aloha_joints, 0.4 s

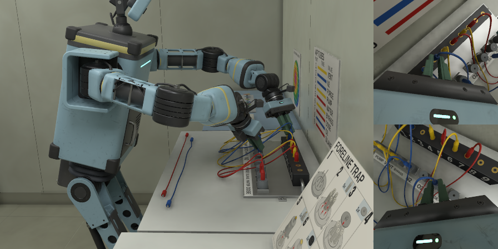R joints 98 43 -98 109 61 -46 33, 523 -100 98, 43 42 -80, 70 -72 0, 12. L joints 103 23 -102 72 97 -40 -9, 644 54 105, 36 -48 -80, -81 -58 -1, 12. Torso joints 483. Base. Camera 461 -1526 570, -12 96 -26, 99 11 -5
[1.790, 0.409, -1.780, 1.248, 1.685, -0.700, -0.160, 0.11, 1.707, 0.746, -1.709, 1.911, 1.057, -0.810, 0.579, 0.11, 0.483, 0.000, 0.000, 0.000]

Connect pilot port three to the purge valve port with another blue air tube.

[1.743, 0.406, -1.758, 1.215, 1.717, -0.691, -0.210, 0.00, 1.685, 0.741, -1.739, 1.887, 1.031, -0.761, 0.586, 0.00, 0.483, 0.000, 0.000, 0.000]
